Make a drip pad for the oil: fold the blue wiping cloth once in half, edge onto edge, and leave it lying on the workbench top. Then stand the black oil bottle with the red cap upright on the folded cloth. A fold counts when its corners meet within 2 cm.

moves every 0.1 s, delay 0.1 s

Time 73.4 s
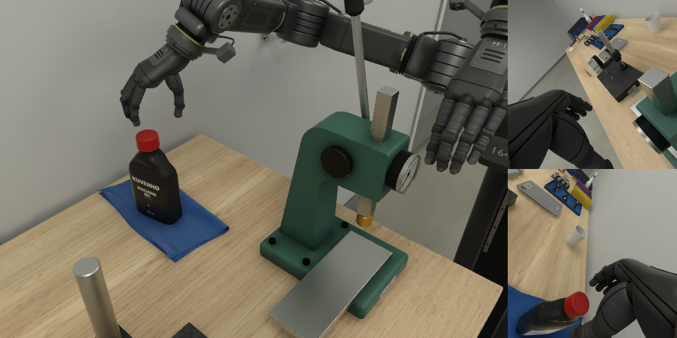C536 R459596421488599501411490455060t512503605i517575606m503576605r490576602l478574592e525581490 L557572364500600500566500575081t513510603i518411604m503410605r489410602l476412586e646533359

R543494538493495509500
R538495533494495508500
R528496524496496506500
R518498515497497503500
R510499507
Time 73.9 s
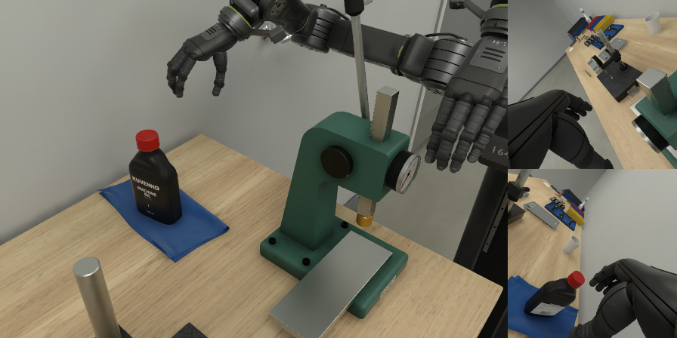C536 R475592436475596490417474450060t512503605i517575606m503576605r490576602l478574592e535593510 L557572364500600500566500575081t513510603i518411604m503410605r489410602l476412586e646533359

hold
R502499501500500500500
hold
hold
R502499500
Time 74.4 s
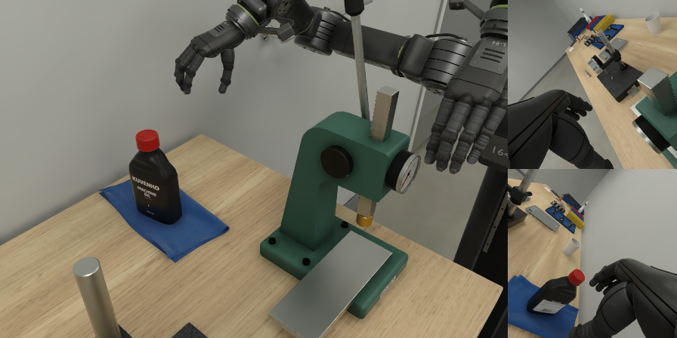C536 R477592437474596489418472450060t512503605i517575606m503576605r490576602l478574592e537595513 L557572364500600500566500575081t513510603i518411604m503410605r489410602l476412586e646533359

R502499500
hold
hold
hold
hold
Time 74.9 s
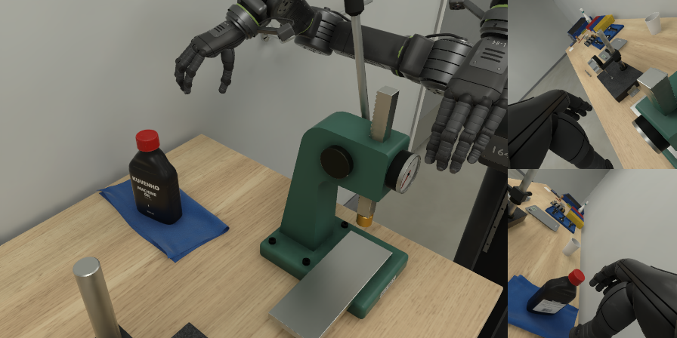C536 R477592437474596489418472450060t512503605i517575606m503576605r490576602l478574592e537595513 L557572364500600500566500575081t513510603i518411604m503410605r489410602l476412586e646533359

done
